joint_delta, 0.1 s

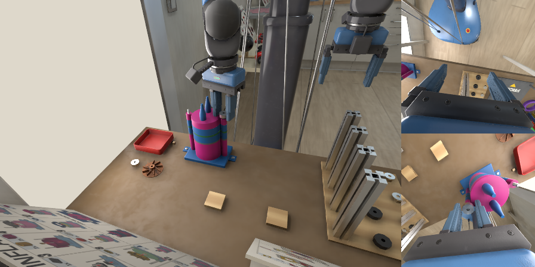R joints -19 -8 109 0 -101 -142, 369 -114 166, 0 0 -100, -31 -95 0, 32. L joints -19 -35 137 0 -102 19, 213 171 215, 0 0 -100, 0 100 0, 94. Torso joints 824. Base. Camera 830 22 462, -73 -33 -60, -36 93 -8

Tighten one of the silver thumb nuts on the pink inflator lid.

R500500500500501449500 B500500500
